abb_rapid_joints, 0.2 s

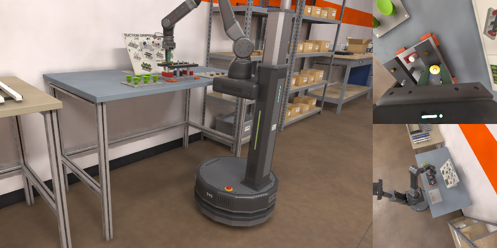R joints -40 35 94 0 51 153, 452 244 962, 0 0 -100, 92 -39 0, 25. Torso joints 491. Base. Camera -880 1415 1153, 66 -68 -33, -70 -71 5
MoveAbsJ [-39.9,35.3,93.6,0.1,51.3,152.8], vmax, fine, tool0;
g_MoveTo 25.1;
Set_torso [490.5];
Set_base [0.0,0.0,0.0];

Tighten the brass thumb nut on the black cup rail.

MoveAbsJ [-40.0,35.2,93.5,0.1,51.4,159.1], vmax, fine, tool0;
g_MoveTo 0.3;
Set_base [-0.1,0.0,0.0];
